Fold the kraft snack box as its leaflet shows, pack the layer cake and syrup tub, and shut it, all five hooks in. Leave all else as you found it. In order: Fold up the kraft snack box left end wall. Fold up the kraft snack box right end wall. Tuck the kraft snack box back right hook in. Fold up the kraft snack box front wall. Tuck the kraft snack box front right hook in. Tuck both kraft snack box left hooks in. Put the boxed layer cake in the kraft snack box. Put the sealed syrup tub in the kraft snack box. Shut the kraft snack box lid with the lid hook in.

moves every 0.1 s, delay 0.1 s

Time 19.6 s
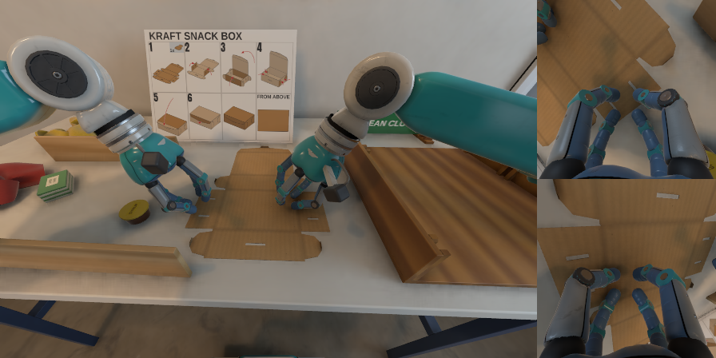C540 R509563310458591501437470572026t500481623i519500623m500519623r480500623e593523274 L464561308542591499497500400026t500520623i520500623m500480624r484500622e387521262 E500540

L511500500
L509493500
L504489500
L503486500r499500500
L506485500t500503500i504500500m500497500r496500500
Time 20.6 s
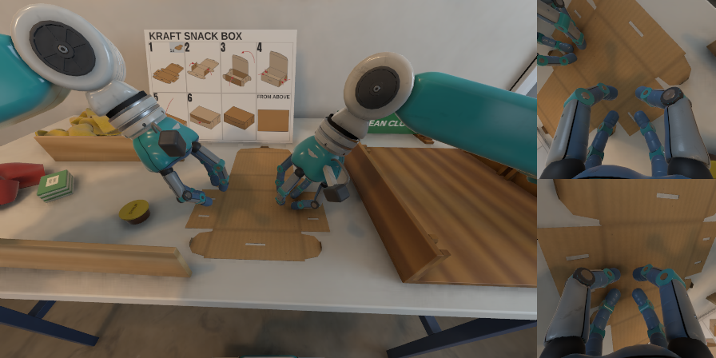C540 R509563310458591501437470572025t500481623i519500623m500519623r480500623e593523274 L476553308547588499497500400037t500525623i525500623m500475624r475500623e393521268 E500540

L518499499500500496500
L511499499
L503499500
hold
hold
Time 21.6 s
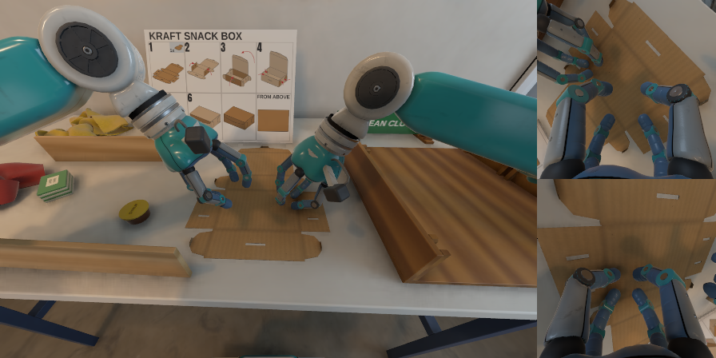C540 R509563310458591501437470572025t500481623i519500623m500519623r480500623e593523274 L482552307551586499497500400048t500531623i531500623m500470624r469500623e396522268 E500540

hold
L475500501500500503500t500491500i491500500m500506500r509500500
L451502502500500507500t500489500i489500500r511500500
L452514501500500507500t500494500i494500500m500506500r506500500
L469524501500500505500t500495500i494500500m500506500r506500500
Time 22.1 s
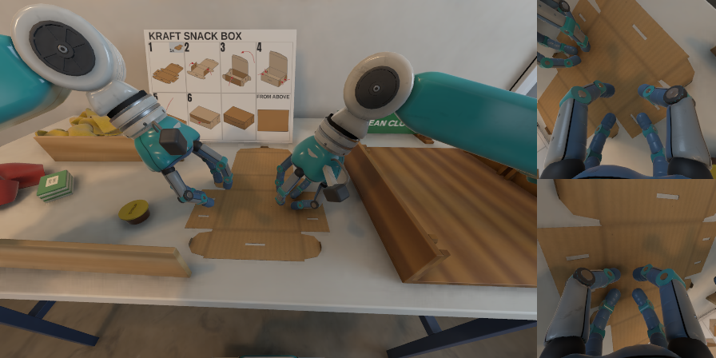C540 R509563310458591501437470572025t500481623i519500623m500519623r480500623e593523274 L468554308545589499497501400036t500523624i524500624m500474624r476500624e387519264 E500540

L485523500t500498499i497500499m500503499r503500499
L495515500t500492497i489500496m500510496r511500496
L499507500t500499500i499500500m500503500r501500500
hold
hold
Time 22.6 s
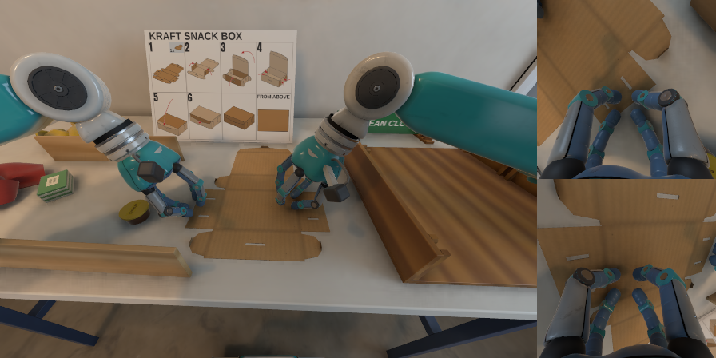C540 R509563310458591501437470572025t500481623i519500623m500519623r480500623e593523274 L462563308543590499497500400023t500518622i517500622m500481622r483500622e386521261 E500540

hold
L500501500r496500501
L500502500
Lr495500502
hold
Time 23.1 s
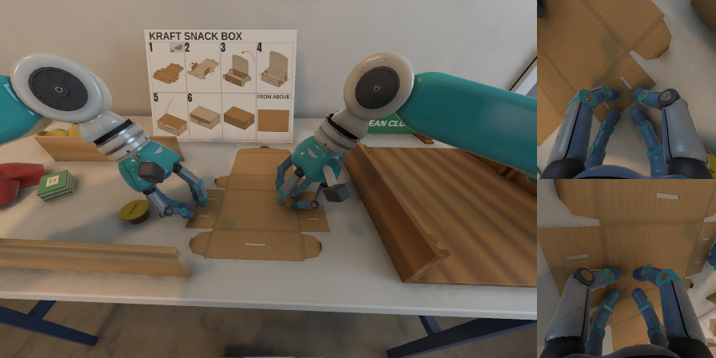C540 R509563310458591501437470572025t500481623i519500623m500519623r480500623e593523274 L462563308542591499497500400027t500520623i520500623m500480624r484500622e386521261 E500540

Lr493500503
Rr496500502
L501501500r492500504
L505501500
L509500500r491500504
L513500500r491500503
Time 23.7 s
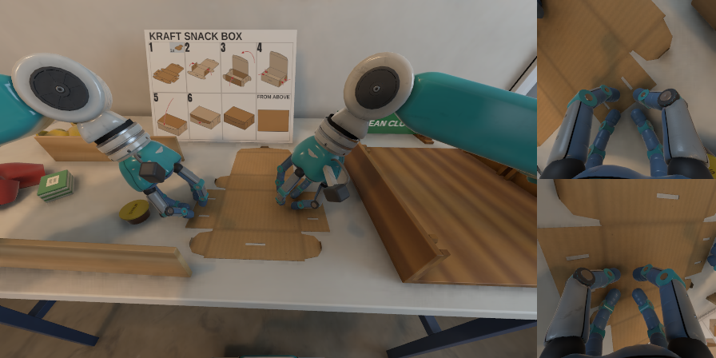C540 R509563310458591501437470572025t500481623i519500623m500519623r480500623e593523274 L463563308542591499497500400027t500520623i520500623m500480624r482500623e387521262 E500540

Rt500492503 L514501499
L510499499
L508497499
L506495499r500500502
L504493499r503500501
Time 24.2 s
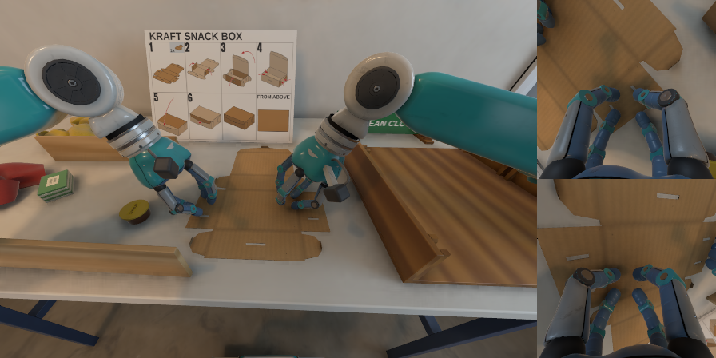C540 R509563310458591501437470572025t500481623i519500623m500519623r480500623e593523274 L467561308541591499498500400027t500520623i520500623m500480624r472500625e389521264 E500540

L504491499r506500499
L503491500r510500498
L495498500r512500497
L487506500r514500496
L489510500r512500496
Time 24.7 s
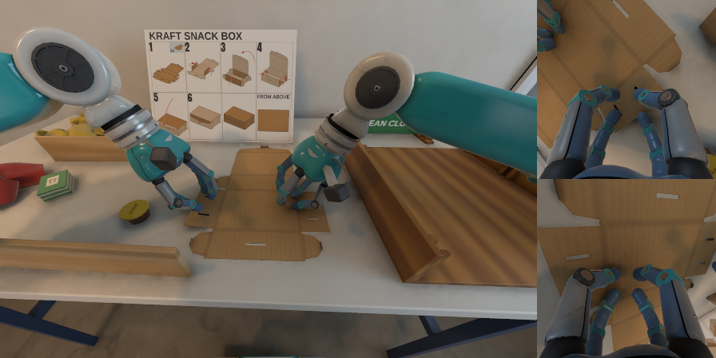C540 R509563310458591501437470572025t500481623i519500623m500519623r480500623e593523274 L466559308542591499497500400027t500520623i520500623m500480624r476500625e387520263 E500540

L497510501r503500498
L506506500r499500500
L512500500
L509493500r497500501
L504489500
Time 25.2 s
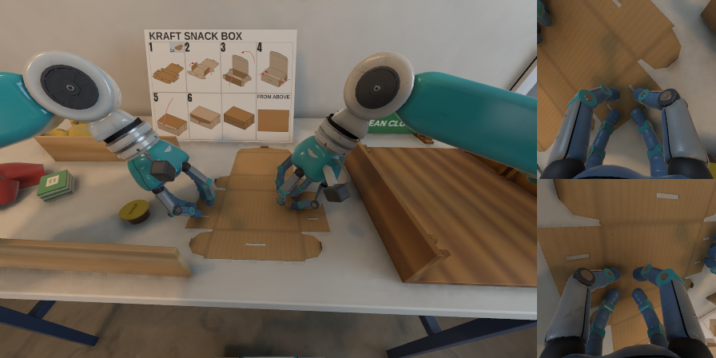C540 R509563310458591501437470572025t500481623i519500623m500519623r480500623e593523274 L467562308542591499497500400027t500520623i520500623m500480624r482500623e389522263 E500540

L503486500r499500500
L506485500t500503500i504500500m500497500r496500500
L511486500500500498500t500504500m500496500r496500500
L514487499500500496500
L518490499500500495500t500506500i506500500m500494500r494500500
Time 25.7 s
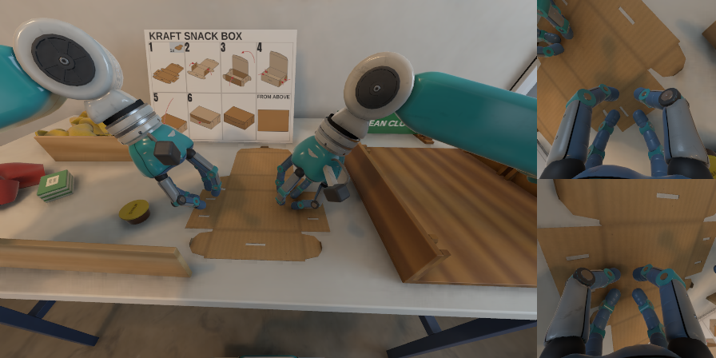C540 R509563310458591501437470572025t500481623i519500623m500519623r480500623e593523274 L471555308544590499497500400032t500523623i523500623m500478624r478500623e391521266 E500540

L521493499500500496500t500503500i503500500m500497500r497500500
L521496499499500496500t500506500i507500500m500493500r493500500
L518499500500500496500
L511500500
hold
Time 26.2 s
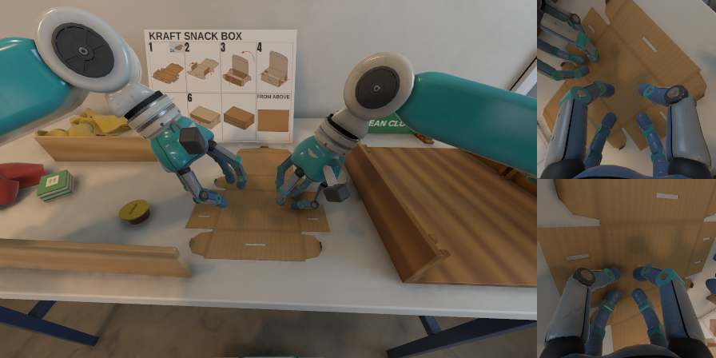C540 R509563310458591501437470572025t500481623i519500623m500519623r480500623e593523274 L481553307551586499497500400046t500530624i530500623m500471624r471500623e397523268 E500540

hold
hold
L474500500500500503500t500494500i491500500m500506500r509500500
L451502501500500507500i489500500m500508500r511500500
L454514501500500507500t500494500i494500500m500506500r506500500
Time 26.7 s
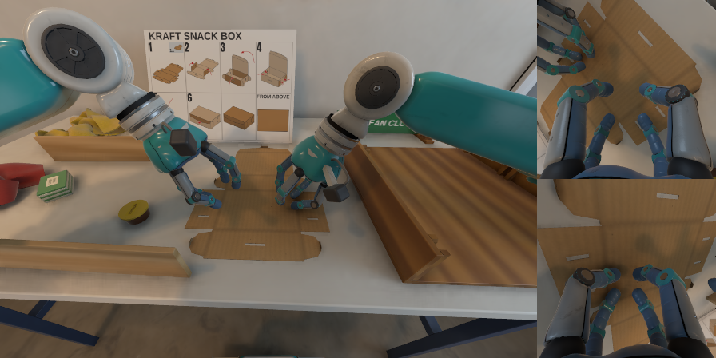C540 R509563310458591501437470572025t500481623i519500623m500519623r480500623e593523274 L471554308547588499497500400040t500526624i526500624m500473624r475500624e390520265 E500540

L469525501500500505500t500494500i494500500m500506500r506500500
Rr497500502 L484523501t500496499i494500498m500506498r506500498
L495514500t500486494i479500491m500520491r520500491
L500507500t500496499i494500498m500506498r506500498
Lt500490496i487500494m500514494r513500494
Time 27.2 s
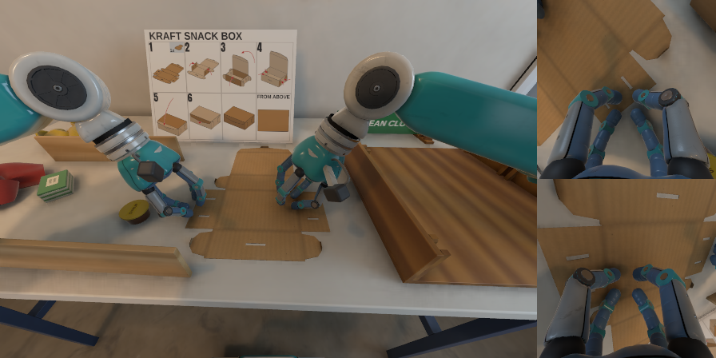C540 R509563310458591501437470572025t500481623i519500623m500519623r480500623e593523274 L462563308543590499497500400013t500514620i510500619m500488619r490500619e386521260 E500540

Lt500505503i510500504m500492504r490500504
hold
L501499500t500507503
L504498500
L508499500r495500502
